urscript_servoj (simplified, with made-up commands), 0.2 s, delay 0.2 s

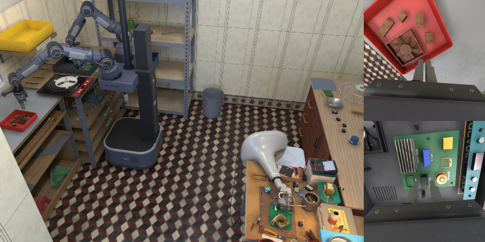R joints -38 57 -33 98 5 37 101, 471 -102 70, 0 -9 -100, -100 -1 0, 25. L joints 30 55 -19 49 4 62 8, 533 577 82, 7 -1 -100, 76 -65 6, 5. Torso joints 558. Base. Camera -838 2051 1316, 14 -77 -62, -98 -19 1
right: servoj([-0.6670, 0.9901, -0.5813, 1.7157, 0.0920, 0.6540, 1.7688])
right: rq_move(198)
left: servoj([0.5268, 0.9603, -0.3336, 0.8601, 0.0660, 1.0738, 0.1406])
left: rq_move(244)
set_torso([0.558])
set_base([0.000, 0.000, 0.0000])

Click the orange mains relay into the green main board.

left: servoj([0.4157, 0.9209, -0.2280, 1.0615, 0.0579, 0.8146, -0.0118])
left: rq_move(188)
set_base([0.000, 0.000, 0.0002])
